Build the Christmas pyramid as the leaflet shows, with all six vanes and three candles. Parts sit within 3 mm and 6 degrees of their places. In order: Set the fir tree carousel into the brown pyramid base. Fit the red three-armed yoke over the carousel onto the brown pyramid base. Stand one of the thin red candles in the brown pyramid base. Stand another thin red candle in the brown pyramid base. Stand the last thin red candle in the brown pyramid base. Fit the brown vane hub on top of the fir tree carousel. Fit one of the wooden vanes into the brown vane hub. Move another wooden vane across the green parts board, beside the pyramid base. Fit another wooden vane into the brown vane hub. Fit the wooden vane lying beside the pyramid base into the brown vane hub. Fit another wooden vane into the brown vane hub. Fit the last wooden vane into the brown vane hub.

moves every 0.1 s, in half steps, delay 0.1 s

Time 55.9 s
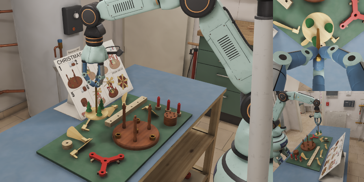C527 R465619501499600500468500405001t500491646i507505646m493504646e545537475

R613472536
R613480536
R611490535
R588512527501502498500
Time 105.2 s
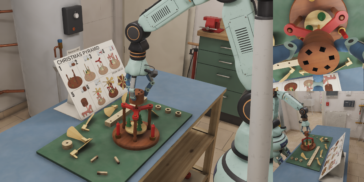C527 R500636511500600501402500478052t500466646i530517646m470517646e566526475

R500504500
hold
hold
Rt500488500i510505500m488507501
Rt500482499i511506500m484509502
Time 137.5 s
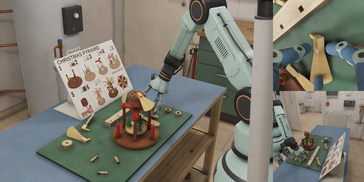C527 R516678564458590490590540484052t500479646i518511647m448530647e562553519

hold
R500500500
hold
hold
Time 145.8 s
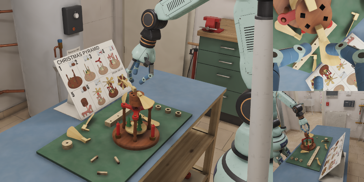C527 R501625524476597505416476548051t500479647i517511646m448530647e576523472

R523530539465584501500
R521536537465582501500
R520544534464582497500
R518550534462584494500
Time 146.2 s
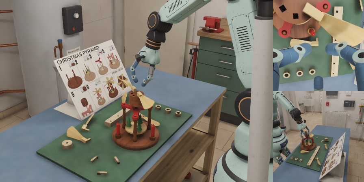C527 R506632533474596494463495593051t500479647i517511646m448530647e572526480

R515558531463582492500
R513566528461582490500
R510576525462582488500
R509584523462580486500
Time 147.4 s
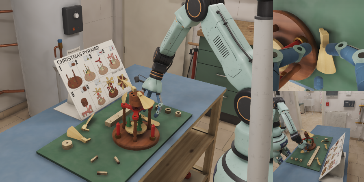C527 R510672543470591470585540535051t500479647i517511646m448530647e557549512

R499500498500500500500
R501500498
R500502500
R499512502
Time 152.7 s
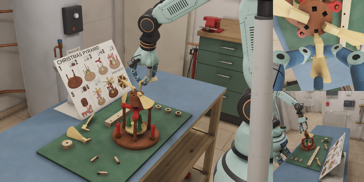C527 R507624518493598520465479591042t500487647i512509647m448530647e579521467

hold
R498508501502500499500
R494516500503498497500
R494518500
R498516499
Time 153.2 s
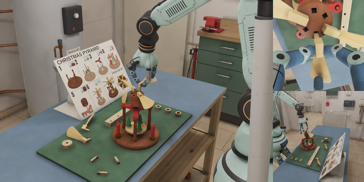C527 R506626519495597522464478591042t500487647i512509647m448530647e577522468

R502516501
R500516500
R500516500
R500516500
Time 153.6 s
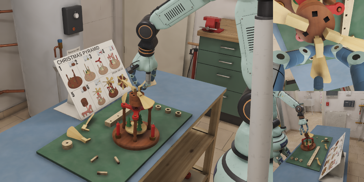C527 R506630519495597522464478591042t500487647i512509647m448530647e575522469

R500510500
R500504500
hold
hold
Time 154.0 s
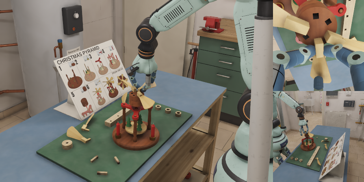C527 R506632519495598522464478591042t500487647i512509647m448530647e574523470

hold
Rt500496499i503502500
hold
Rt500496499
Rt500496499i503502500
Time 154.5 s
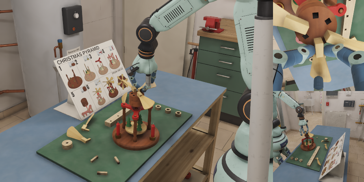C527 R506632519495598522464478591045t500485646i514510647m448530647e574523470

Rt500494501i503502500
Rt500494502i502501500
Rt500496502
R500500500501500498500t500497503i502500501
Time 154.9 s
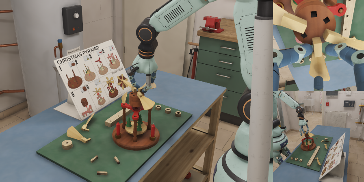C527 R506631519495597522464478591050t500480646i516511647m448530647e574523470

Rt500499502
Rt500499502i503500501
hold
hold
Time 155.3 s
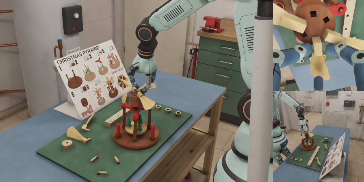C527 R506631519495598522464478591051t500481647i517512648m448530647e574523470

Rt500497500i501500500
Rt500496499i499500500
R500490500i499500499
R499476498500498500500t500496499i498499499
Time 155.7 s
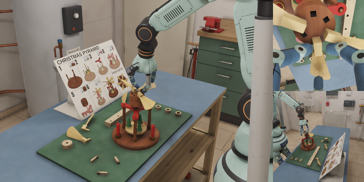C527 R506631519495598522464478591051t500480647i517512647m448530647e574523470

R486464492501490496500t500499500i500499499
R466460487501478490500t500501500
R434478477499458479500t500502501i502500500
R407506468497442472500
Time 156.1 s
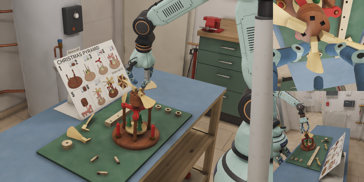C527 R503624517497598522456479587052t500477646i516511646m448530647e575523469

R396532465497440470500i501500500
R398546465497442472500
R403558467496444474500
R407566468496444474500
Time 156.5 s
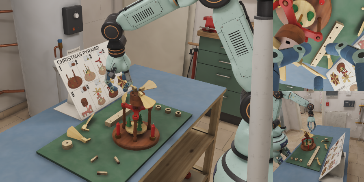C527 R482629510509597521420495560052t500479647i518511646m448530647e553532473

R412574471496448474500
R416580472494448476500
R422584474494450476500
R428584475494452476500
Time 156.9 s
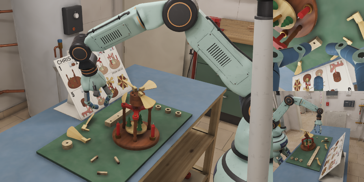C527 R463645503520595523404515523052t500479647i518511646m448530647e530550473

R441576480495458480500
R456564486496466484500
R470548490497476489500
R477536492496482491500
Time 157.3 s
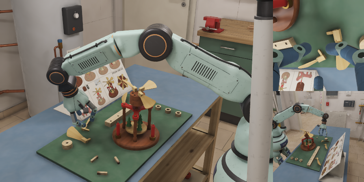C527 R451662499528592526405531492052t500479647i518511646m448530647e514572471

R481532493496482491500
R481534493498482491500
R481532493498484493500
R483530495498486493500
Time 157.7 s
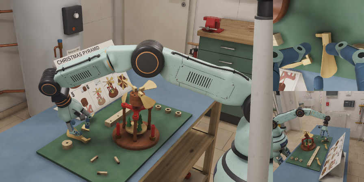C527 R446669497531591528410537478052t500479647i518511646m448530647e509584469

R490518497499492496500
hold
hold
hold
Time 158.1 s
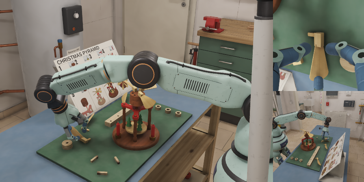C527 R444674497532590529413540471052t500479647i518511646m448530647e507592469

R501512502
R502524507498500499500
R503522513
R504512518
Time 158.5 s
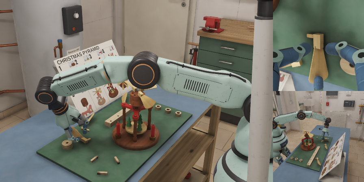C527 R444676497532590528413540471052t500479647i518511646m448530647e507593469

R504508518
R506510518500498500500
R506510518500494500500
R506508516500490500500
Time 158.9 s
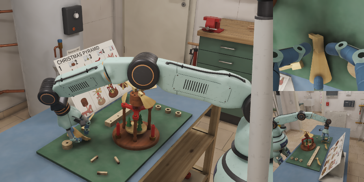C527 R445679501532590528413540471052t500479647i518511646m448530647e507593471

hold
hold
hold
Rt500505500i497498500
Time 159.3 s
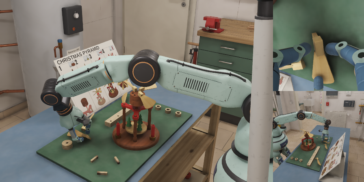C527 R446680503531590530415540467052t500479647i518511646m448530647e507592472

hold
Rt500505500
Rt500504500i497498500
Ri496498500
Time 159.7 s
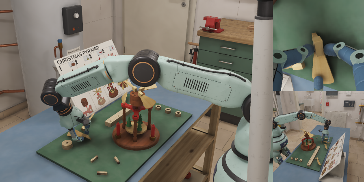C527 R446680503531590530415540467046t500484647i515509646m448530647e507592472

Ri496497499
Rt500502499i496497499
Rt500504498i496496499
Rt500505497
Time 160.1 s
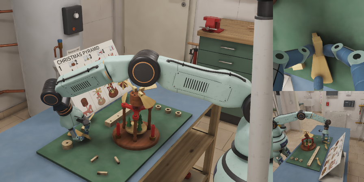C527 R446680503531590530415540467044t500485647i513508647m448530647e507592472

Rt500505497
hold
hold
R500498500
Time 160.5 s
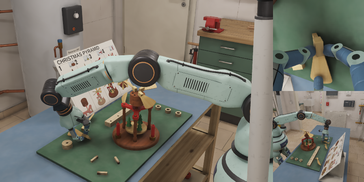C527 R446680503531590530415540467043t500487646i513508648m448530647e507592472

R500492500
R500486500
R500480500
R500474500
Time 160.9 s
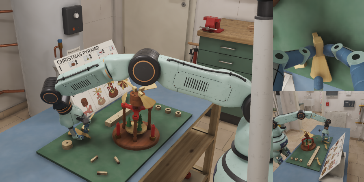C527 R446678503531590530415540467043t500487646i513508648m448530647e508591472

R500470500
R500480500
hold
hold
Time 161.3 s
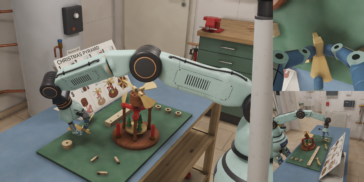C527 R446673503531590530415540467043t500487646i513508648m448530647e508588472

R514472502490486497500
R532444502478470496500
R551416503466456495500
R562402502460444494500
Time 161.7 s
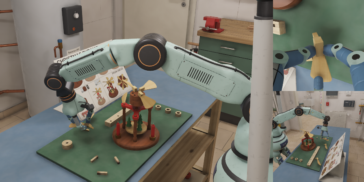C527 R450665503528593524421537450043t500487646i513508648m448530647e512578473

R569394504455436497500
R575396505454434501500
R582400509453430504500
R587406508455428507500
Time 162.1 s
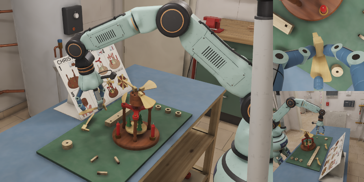C527 R465643503521598505456514412043t500487646i513508648m448530647e528553477

R594414510456424511500
R598426511457424516500
R595442508460428520500
R583460505466438520500
